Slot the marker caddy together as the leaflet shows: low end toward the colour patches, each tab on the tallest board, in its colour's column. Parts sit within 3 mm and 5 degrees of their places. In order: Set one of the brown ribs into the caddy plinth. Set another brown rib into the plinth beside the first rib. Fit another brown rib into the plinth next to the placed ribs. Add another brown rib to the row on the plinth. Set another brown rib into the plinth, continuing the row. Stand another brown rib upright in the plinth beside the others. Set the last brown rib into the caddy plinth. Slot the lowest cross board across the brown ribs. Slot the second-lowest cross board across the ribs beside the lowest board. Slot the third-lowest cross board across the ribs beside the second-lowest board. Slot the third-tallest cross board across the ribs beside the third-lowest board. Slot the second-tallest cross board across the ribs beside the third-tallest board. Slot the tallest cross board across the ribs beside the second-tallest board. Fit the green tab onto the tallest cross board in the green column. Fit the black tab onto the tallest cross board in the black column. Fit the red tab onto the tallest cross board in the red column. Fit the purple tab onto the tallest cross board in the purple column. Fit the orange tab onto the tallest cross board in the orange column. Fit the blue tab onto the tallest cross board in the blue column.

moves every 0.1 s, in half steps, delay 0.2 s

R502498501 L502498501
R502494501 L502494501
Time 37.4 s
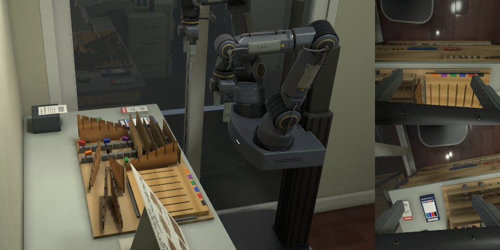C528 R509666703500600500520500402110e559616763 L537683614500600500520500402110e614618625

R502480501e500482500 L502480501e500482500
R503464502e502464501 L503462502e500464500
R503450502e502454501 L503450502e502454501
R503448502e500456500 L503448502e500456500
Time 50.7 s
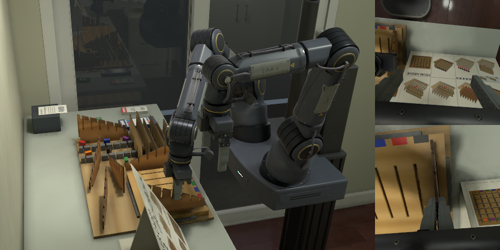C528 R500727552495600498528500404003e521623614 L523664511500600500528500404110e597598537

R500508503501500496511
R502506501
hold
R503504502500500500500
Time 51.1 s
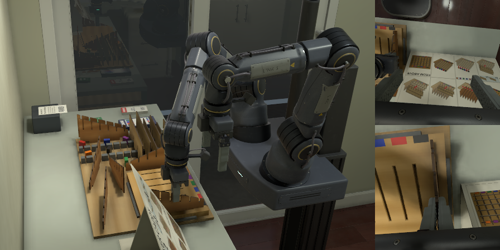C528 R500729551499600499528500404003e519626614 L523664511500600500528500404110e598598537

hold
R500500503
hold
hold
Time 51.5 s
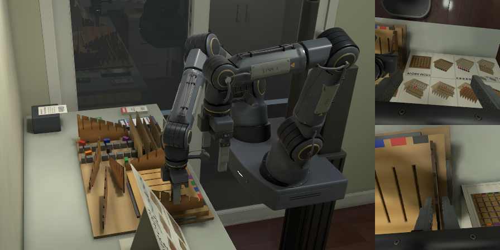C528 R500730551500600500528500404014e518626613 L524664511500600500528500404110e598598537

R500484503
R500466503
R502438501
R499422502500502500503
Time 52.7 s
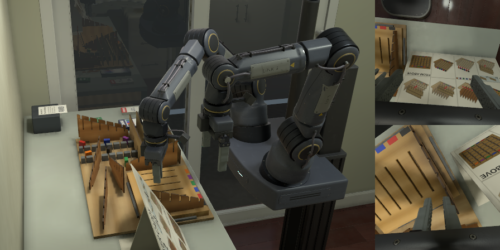C528 R484711552505600499477500403017e517624618 L523664511500600500528500404110e597598537

R419498505495576493500
R422498504494574495500
R421498506493574497500
R421498506493572497500
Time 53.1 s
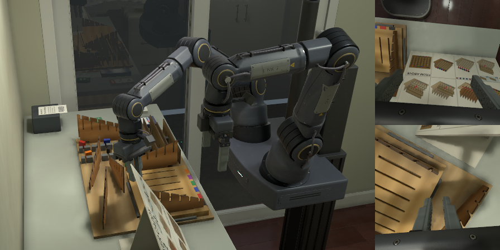C528 R467711553509599492429500429017e511631617 L523664511500600500528500404110e598598537

R425500504493568497500
R432504505491562498500
R452510505494546501500
R471516505497530500500
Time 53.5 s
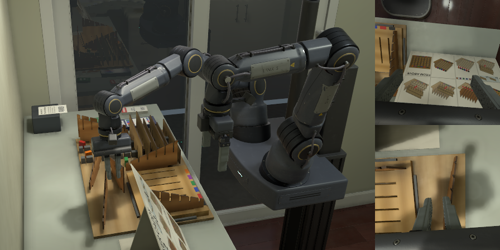C528 R451711553505598483404500473017e505639616 L523664511500600500528500404110e598598537

R486514502
hold
R502498501499500502500
hold
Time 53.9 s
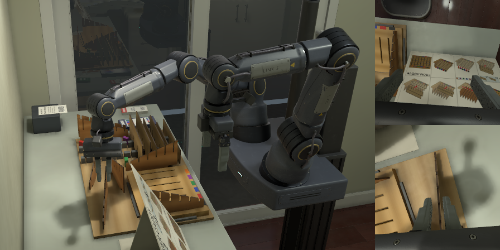C528 R445714554502598481400500492017e503643616 L523664511500600500528500404110e598598537

hold
R502514504
R502534504
R502558504
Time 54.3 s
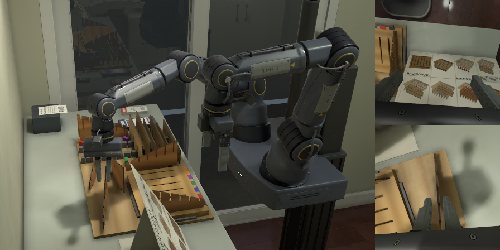C528 R445715554501598480400500492017e503643616 L524664511500600500528500404110e598598537

R500570503
R503566502
R502544501
R500518503
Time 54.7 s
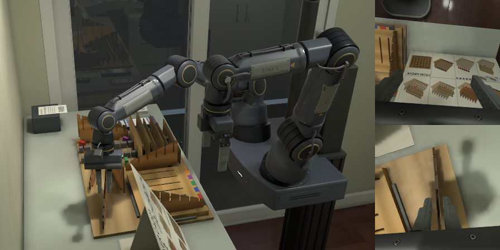C528 R445727554501598480400500492017e501647615 L523664511500600500528500404110e598598537

hold
R502498504
R503498502500500500483
hold
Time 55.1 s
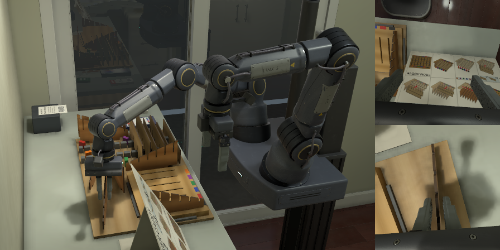C528 R445731554501598480400500492017e501649615 L524664511500600500528500404110e598598537

hold
hold
hold
hold
hold
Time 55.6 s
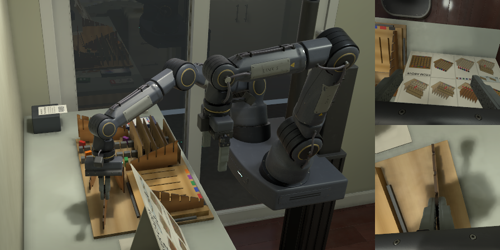C528 R445731554501598480400500492004e501649614 L523664511500600500528500404110e598598537

hold
hold
R500486503
R505466504500496500500
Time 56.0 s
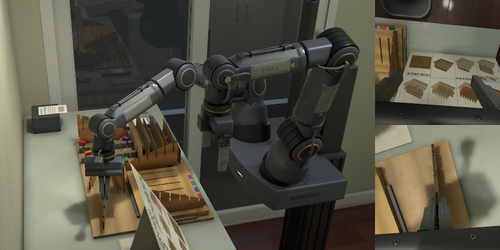C528 R445731554501598480400500492003e501649614 L523664511500600500528500404110e598598537

R515434504500486500500
R532408505500474500500
R552390508502454501500
R569382509504438501500
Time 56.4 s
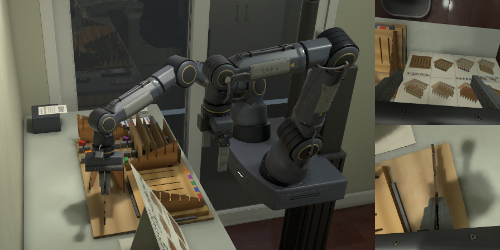C528 R446724554502598480401500488003e502646615 L523664511500600500528500404110e598598537

R577392513504430501500
R580406512503426500500e526448526
R581436514502424501500
R580468515503422502500
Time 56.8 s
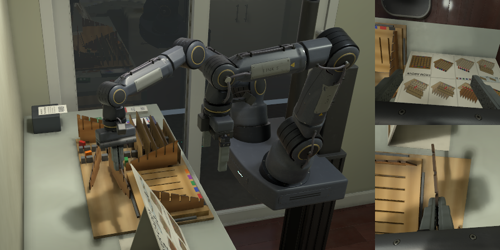C528 R458702555508598484413499450003e508631620 L524664511500600500528500404110e598598537

R580506512503424502500
R580536512503424502500
R577570513502426504500
R577592513500426503500
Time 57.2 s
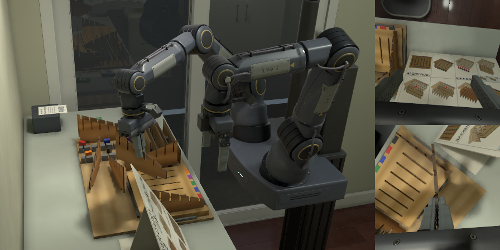C528 R475694558513599492453499412003e513622624 L524664511500600500528500404110e598598537

R572602512500430503500
R562596512500438503500
R545572508499456502500
R529544505499472502500
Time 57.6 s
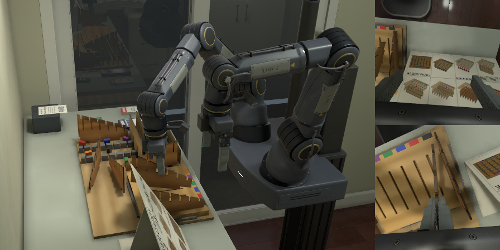C528 R490712560513599501505500400003e515621624 L524664511500600500528500404110e597598537

R515518504
R506504502500496500500
R500498503
hold
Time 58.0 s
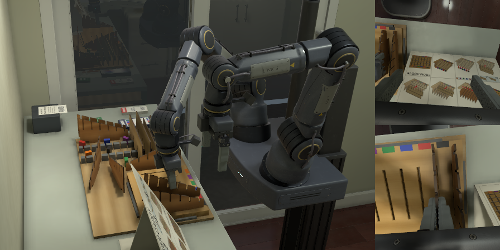C528 R497723561511599503528500404003e514623621 L523664511500600500528500404110e597598537

R500498503
R500502503
R499508502
R500510503
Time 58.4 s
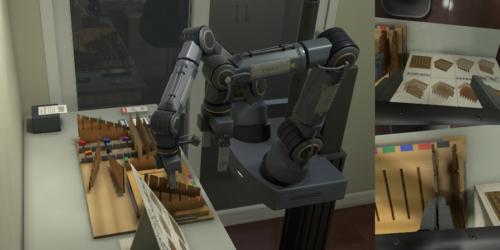C528 R497723561511599503529500404003e514623621 L523664511500600500528500404110e598598537

R503510502
R506508502
R506508505501500498500
R505506504501500496500
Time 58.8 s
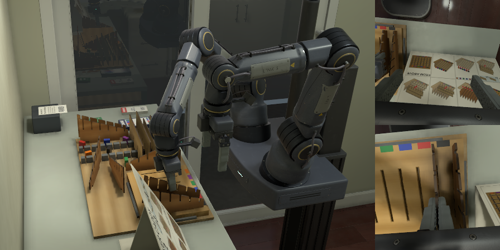C528 R497725561511599503528500404003e514624621 L523664511500600500528500404110e598598537

R500508503501500493500
R499508502502500491500
R499508502502500491500
R499508502502500494500
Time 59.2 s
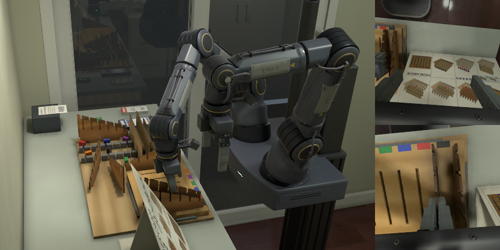C528 R497727561514599504528500404003e512626620 L523664511500600500528500404110e598598537

R499508502501500496511
R499506502501500498500
hold
R500504503
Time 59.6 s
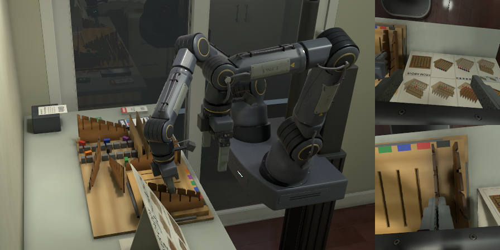C528 R497729561519598505528500404003e510629619 L524664511500600500528500404110e598598537

hold
hold
hold
hold
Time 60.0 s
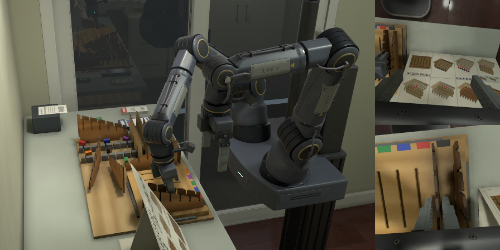C528 R497730561519598506528500404014e510630619 L523664511500600500528500404110e597599537

hold
hold
R502484501
R500466503
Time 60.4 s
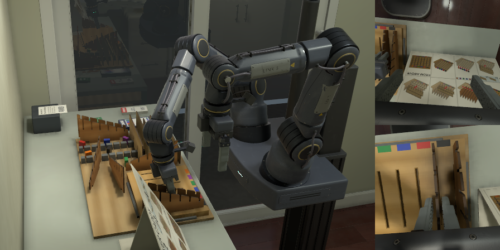C528 R497730561519598506528500404014e510630619 L524664511500600500528500404110e598598537

R500440503
R498424506500496500503
R486426514499484502500
R473446527498470503500
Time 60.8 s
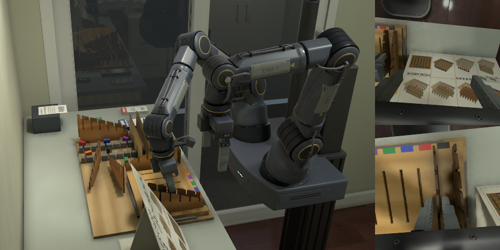C528 R497723561519598506528500404014e511627621 L523664511500600500528500404110e598598537

R448470546498450506500
R430490559497432507503
R422498566494422508500
R418500568492418507500e465506557
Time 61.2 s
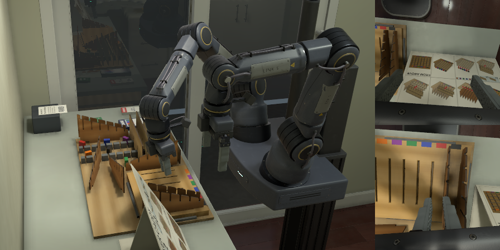C528 R490711566515599508549500413017e512622627 L524664511500600500528500404110e597598537

R415500571492416507500
R417500569491416505500
R418498568490416503500
R419498566490416503500
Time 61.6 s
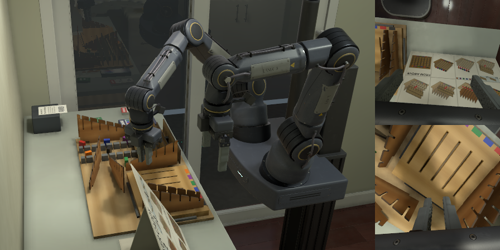C528 R473711579505600509589500454017e505623638 L523664511500600500528500404110e598599537

R424500563490420503500
R436502554492430501500
R453510539494450501500
R470518525497468500500
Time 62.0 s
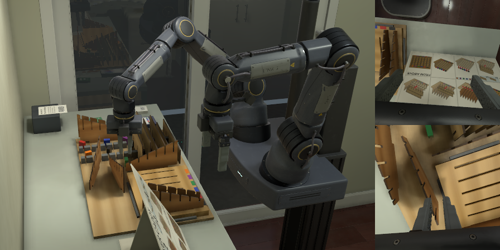C528 R455711593500600503599500512017e499626651 L523664511500600500528500404110e598599537

R488512511498484499500
hold
R502498501
hold
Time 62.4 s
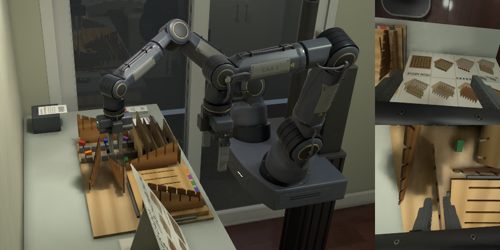C528 R448714599500600500592500538017e495630656 L523664511500600500528500404110e598599537

R502502501
R502514501
R502532501
R503556502
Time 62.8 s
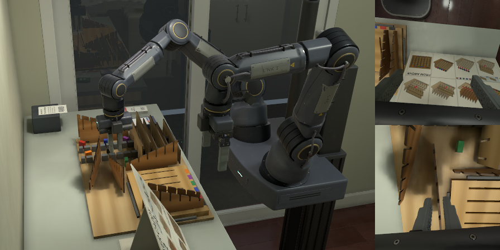C528 R448715599500600500592500538017e495630656 L523664511500600500528500404110e598599537

R503574502
R502564501
R502542501
R502518501
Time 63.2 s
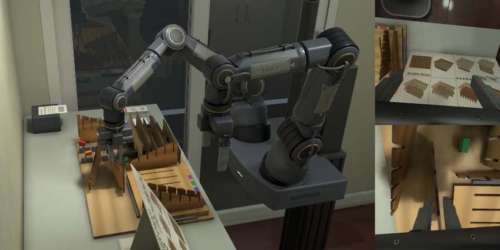C528 R448727599501600500592499538017e492634655 L523664511500600500528500404110e598599537

hold
hold
R502498501500500503483
hold
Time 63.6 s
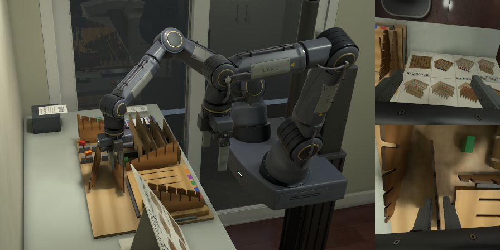C528 R448731599500600500592500538017e491637654 L523664511500600500528500404110e598599537

R502498501500500500500
hold
hold
hold
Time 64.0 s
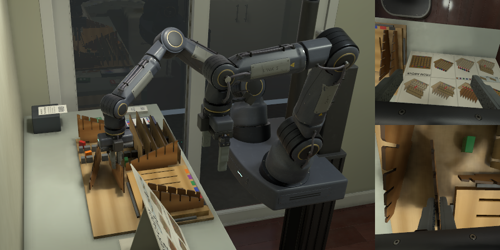C528 R448731599500600500592500538004e491636654 L523664511500600500528500404110e598599537

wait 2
R502484501
R506466499500504500500
R517438491500516500500
R534420483498532499500
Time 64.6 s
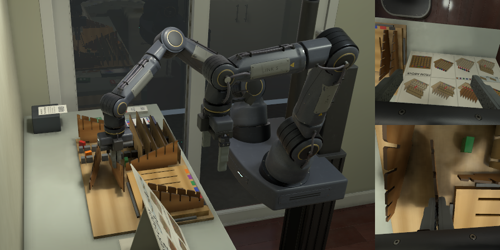C528 R448729599500600500593500538003e491636654 L523664511500600500528500404110e598599537

R555418470496552499500e537450499
R572434458496570499500e542450490
R584458449496582499500
R584482449496586499500
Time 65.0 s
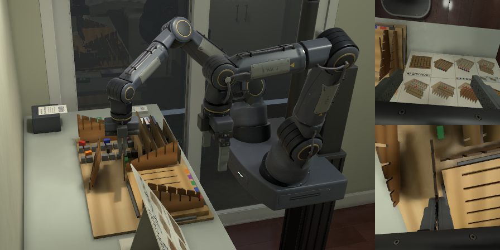C528 R456714593500600498600500509003e497627654 L524664511500600500528500404110e598599537

R587496449497588500500
R584500449497588500500
R587506449496590502500
R586514451496588502500
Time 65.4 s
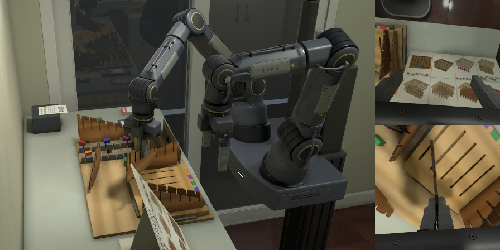C528 R474710583498600497587500450003e507617648 L523664511500600500528500404110e598599537

R575536457498578503500
R562558465498564503500
R542556477499544502500
R522538489499524502500
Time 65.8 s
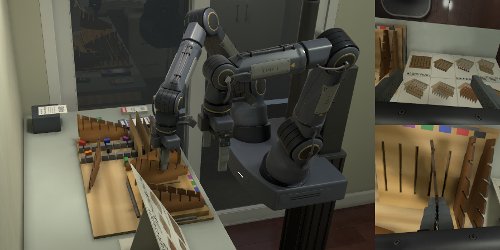C528 R491716572493600497543500410003e517613636 L524664511500600500528500404110e597599537

R508518499
hold
hold
hold
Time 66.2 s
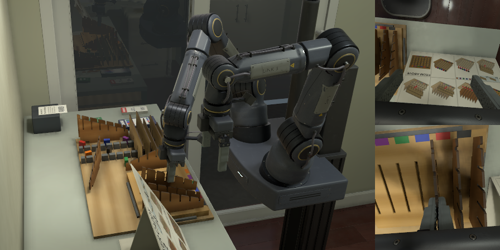C528 R495723570492600498529500404003e520615628 L523664511500600500528500404110e597599537

hold
R502504501
R502508501500502500500
R500510503
R500508503
R505508504498500499500
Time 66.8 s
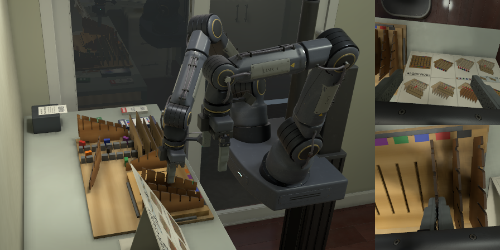C528 R495725570492600498528500404003e520615627 L524664511500600500528500404110e597599537

R507508503500500497500
R505508504501500496500
R502508501503500493500
R500508503502500491500
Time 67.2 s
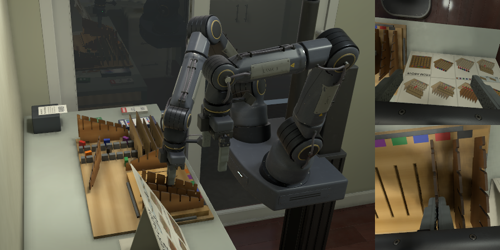C528 R495726570493600498528500404003e519616627 L523664511500600500528500404110e597599537

R499510502502500491500
R499508502
R499508502501500496511
hold
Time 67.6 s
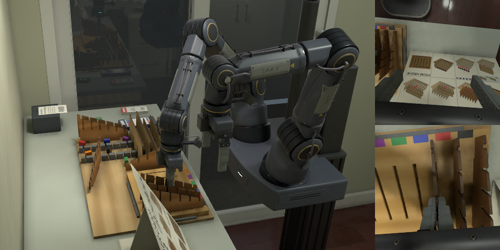C528 R494728570498600499528500404003e516618626 L523664511500600500528500404110e598599537

hold
hold
hold
hold
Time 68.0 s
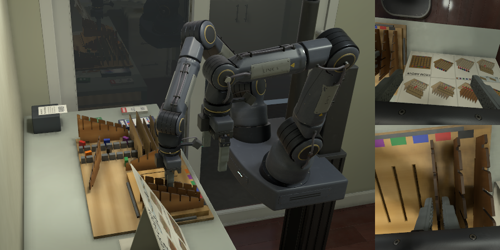C528 R494730570500600500528500404014e515620626 L524664511500600500528500404110e598599537

R502484501
R502468501
R500442503
R499426507500498500503
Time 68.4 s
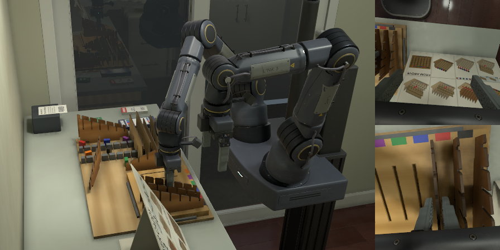C528 R494728569500600500528500404014e515619626 L523664511500600500528500404110e598599537

R490432522
R476452542
R454476571
R439490592
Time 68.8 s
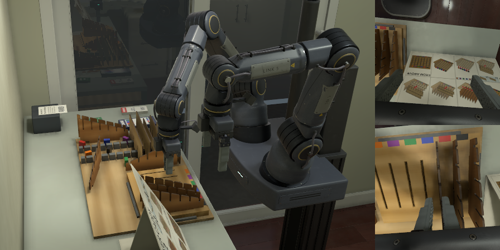C528 R492714574500600499529500404017e518613635 L524664511500600500528500404110e598599537

R432498604e475496570
R428500609
R427500611
R427500611
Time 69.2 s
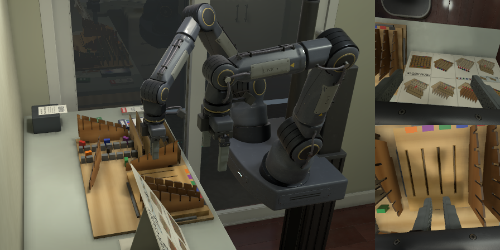C528 R480713591500600499529499404017e515611645 L523664511500600500528500404110e597599537

R427498611
R427498611
R428500609
R427500611
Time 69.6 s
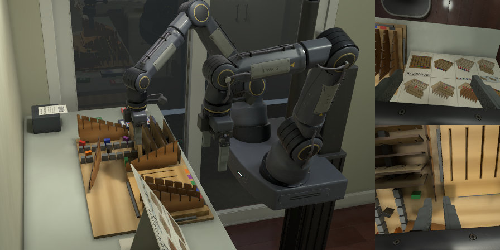C528 R464713614500600499529499404017e512612659 L523664511500600500528500404110e598599537

R428500609
R427498611
R427498611
R429500605
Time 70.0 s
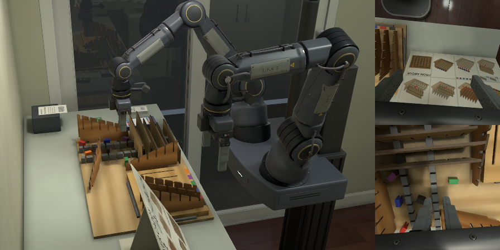C528 R448713637500600499529499404017e508615668 L523664511500600500528500404110e598599537

R432500602
R439500592
R456504567
R476510540
